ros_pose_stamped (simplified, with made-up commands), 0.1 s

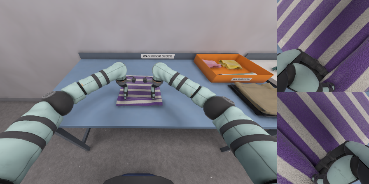R 584 -97 827, -56 1 -83, 83 -2 -56, 5, tips 13 30 104, 17 47 105, 4 48 105. L 588 85 827, -56 1 -83, -83 2 56, 8, tips 13 -28 105, 17 -49 105, 3 -50 106. Base. Head 0 34. Camera 193 0 1295, 69 0 -73, 0 -100 0
right_pose: {position: {x: 0.5839, y: -0.0972, z: 0.8270}, orientation: {x: -0.682, y: -0.670, z: 0.205, w: 0.209}}
right_gripper: {position: 0.0053}
right_thumb: {thumb_x: 0.0127, thumb_y: 0.0298, thumb_z: 0.1041}
right_index: {index_x: 0.0174, index_y: 0.0475, index_z: 0.1049}
right_middle: {middle_x: 0.0039, middle_y: 0.0479, middle_z: 0.1052}
left_pose: {position: {x: 0.5880, y: 0.0854, z: 0.8266}, orientation: {x: 0.668, y: -0.684, z: -0.208, w: 0.207}}
left_gripper: {position: 0.0083}
left_thumb: {thumb_x: 0.0131, thumb_y: -0.0282, thumb_z: 0.1045}
left_index: {index_x: 0.0173, index_y: -0.0486, index_z: 0.1051}
left_middle: {middle_x: 0.0030, middle_y: -0.0496, middle_z: 0.1056}
base: {forward: 0.0000, left: 0.0000, turn_left: 0.000}
head: {pan: 0.000, tilt: 0.599}

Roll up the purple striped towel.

right_pose: {position: {x: 0.5843, y: -0.0971, z: 0.8272}, orientation: {x: -0.682, y: -0.670, z: 0.204, w: 0.209}}
right_gripper: {position: 0.0046}
right_thumb: {thumb_x: 0.0129, thumb_y: 0.0299, thumb_z: 0.1037}
right_index: {index_x: 0.0174, index_y: 0.0477, index_z: 0.1048}
right_middle: {middle_x: 0.0038, middle_y: 0.0473, middle_z: 0.1047}
left_pose: {position: {x: 0.5877, y: 0.0853, z: 0.8267}, orientation: {x: 0.668, y: -0.684, z: -0.207, w: 0.207}}
left_gripper: {position: 0.0075}
left_thumb: {thumb_x: 0.0135, thumb_y: -0.0287, thumb_z: 0.1042}
left_index: {index_x: 0.0173, index_y: -0.0482, index_z: 0.1050}
left_middle: {middle_x: 0.0030, middle_y: -0.0494, middle_z: 0.1055}
base: {forward: 0.0002, left: 0.0000, turn_left: 0.000}
head: {pan: 0.000, tilt: 0.597}
